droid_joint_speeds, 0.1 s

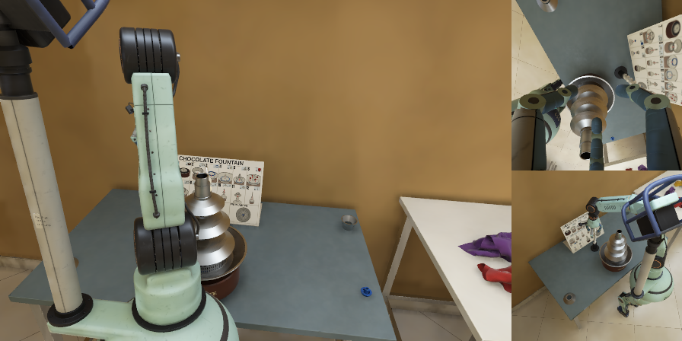R joints -26 9 97 -3 67 77, 420 191 478, 5 0 -100, 64 -76 3, 64, tips 0 -40 146, 35 20 147, -35 20 147. Torso joints 313. Base. Camera -509 -226 913, 88 7 -47, 10 -99 4

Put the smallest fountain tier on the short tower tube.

[-0.34, 0.25, 0.18, -0.05, -0.38, 0.27, 0.55, 0.000, 0.000, 0.000, 0.000, 0.000, 0.000, 0.000, 0.000, 0.000, 0.000, 0.000, 0.000, 0.00]
